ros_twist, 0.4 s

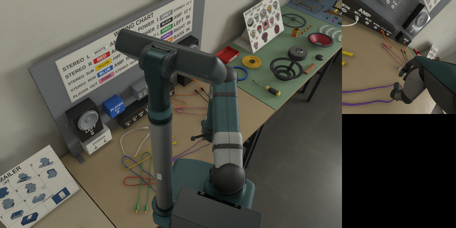R 490 175 80, 13 6 -99, 94 32 14, 10, tips 17 29 107, 18 65 108, 6 44 74. Base. Camera -412 12 1326, 60 23 -77, 36 -93 0

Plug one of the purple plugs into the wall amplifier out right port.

twist: {linear: {x: -0.063, y: 0.045, z: 0.018}, angular: {x: -0.55, y: -0.06, z: 0.77}}
gripper: {position: 0.010}
thumb: {thumb_x: 0.000, thumb_y: 0.000, thumb_z: 0.000}
index: {index_x: 0.000, index_y: 0.000, index_z: 0.000}
middle: {middle_x: 0.000, middle_y: 0.000, middle_z: 0.000}
cmd_vel: {linear: {x: 0.000, y: 0.000}, angular: {z: 0.000}}
